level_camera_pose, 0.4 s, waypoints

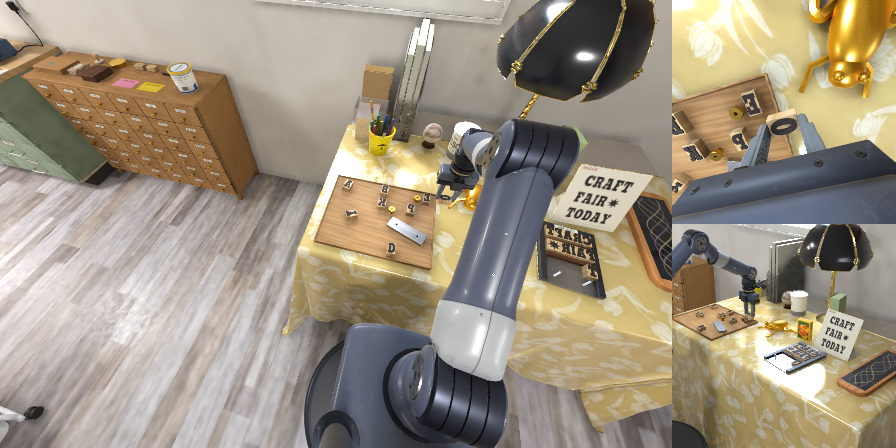R 375 666 559, 0 100 1, 97 0 -25, 41. Base. Camera 751, 0 83 56, 100 0 0
R594667390500600501597500475041 B500500500

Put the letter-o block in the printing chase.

R621667373500600501574501432035
